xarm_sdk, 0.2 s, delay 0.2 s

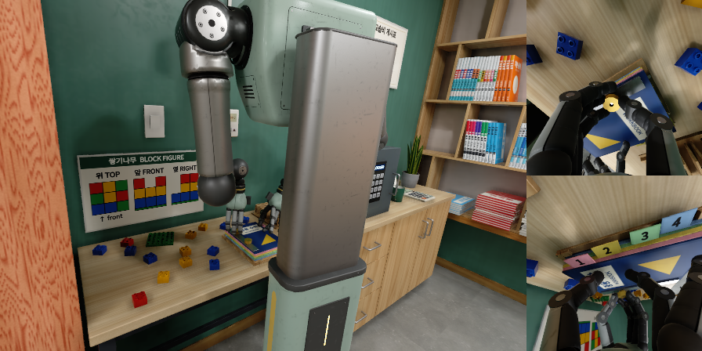R 325 -74 58, -1 53 -85, -100 4 4, 31, tips 0 -25 145, 23 103 129, 0 24 147, -23 103 129. L 323 47 64, -5 3 -100, 89 -46 -6, 17, tips 0 14 144, 23 -6 143, 0 -20 147, -23 -13 146. Base. Camera -562 388 534, 86 -43 -26, -43 -90 7
right.set_servo_cartesian([324.9, -74.1, 57.7, 177.2, 31.7, -94.0])
right.set_gripper_position(206)
right.move_thumb(0.0, -24.7, 144.8)
right.move_index(23.0, 102.8, 128.8)
right.move_middle(0.0, 23.6, 146.8)
right.move_ring(-23.0, 102.8, 128.9)
left.set_servo_cartesian([323.3, 46.7, 64.3, -176.5, 0.1, 62.5])
left.set_gripper_position(113)
left.move_thumb(0.0, 14.4, 143.7)
left.move_index(23.0, -5.8, 142.8)
left.move_middle(0.0, -20.0, 146.8)
left.move_ring(-23.0, -12.6, 145.6)
base.move(0.0, 0.0, 0.0)

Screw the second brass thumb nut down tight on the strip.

right.set_servo_cartesian([323.4, -74.7, 53.1, 176.4, 31.4, -94.3])
right.set_gripper_position(232)
right.move_thumb(0.0, -27.9, 145.6)
right.move_index(23.0, 102.5, 129.3)
right.move_middle(0.0, 23.5, 146.9)
left.set_servo_cartesian([326.3, 44.2, 64.6, -176.7, 0.1, 14.6])
left.set_gripper_position(13)
left.move_thumb(0.0, -0.7, 136.6)
left.move_index(23.0, -6.2, 143.0)
left.move_middle(0.0, -2.8, 141.4)
left.move_ring(-23.0, -5.7, 143.0)
base.move(-0.2, 0.0, 0.0)
